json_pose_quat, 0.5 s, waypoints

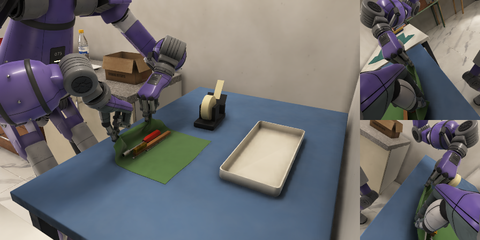R 348 -72 53, -6 0 -100, 2 100 0, 0, tips 12 40 124, 17 51 125, 7 45 62, -11 43 55. L 343 73 53, -6 -1 -100, -5 100 0, 0, tips 15 -41 125, 16 -53 126, 6 -45 63, -10 -43 56. Base. Camera 848 -525 396, -49 76 -42, 84 54 0
{"right": {"position": [0.348, -0.072, 0.053], "rotation": [0.030, -0.010, -0.999, 0.001], "gripper": 0.000, "thumb": [0.012, 0.040, 0.124], "index": [0.017, 0.051, 0.125], "middle": [0.007, 0.045, 0.062], "ring": [-0.011, 0.043, 0.055]}, "left": {"position": [0.343, 0.073, 0.053], "rotation": [0.033, 0.026, -0.999, 0.002], "gripper": 0.000, "thumb": [0.015, -0.041, 0.125], "index": [0.016, -0.053, 0.126], "middle": [0.006, -0.045, 0.063], "ring": [-0.010, -0.043, 0.056]}, "base": [0.000, 0.000, 0.000]}

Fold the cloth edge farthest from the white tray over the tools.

{"right": {"position": [0.410, -0.070, 0.055], "rotation": [0.267, -0.008, -0.964, -0.002], "thumb": [0.019, 0.076, 0.106], "index": [0.024, 0.015, 0.103]}, "left": {"position": [0.406, 0.075, 0.056], "rotation": [0.268, 0.024, -0.963, 0.006], "thumb": [0.020, -0.076, 0.106], "index": [0.024, -0.016, 0.105], "ring": [-0.010, -0.044, 0.056]}}
